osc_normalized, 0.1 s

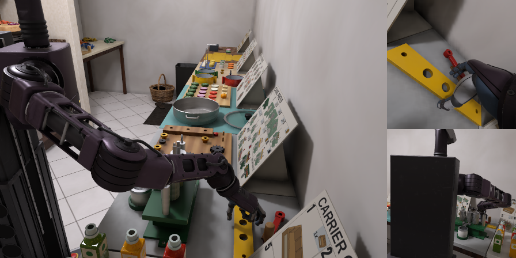R 605 -242 847, 0 0 -100, 97 -26 0, 66, tips 13 0 104, 20 78 105, 6 78 105, -9 34 56, -19 34 49. Base. Camera 384 -807 1408, 11 90 -43, 99 -11 2

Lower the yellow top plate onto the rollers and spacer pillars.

[0.006, 0.002, -0.020, 0.000, 0.000, 0.000, -0.63, 0.000, 0.000, 0.000, 0.000, 0.000, 0.000, 0.000, 0.000, 0.000, 0.000, 0.000, 0.000, 0.000, 0.000, 0.000, 0.000, 0.000, 0.000]
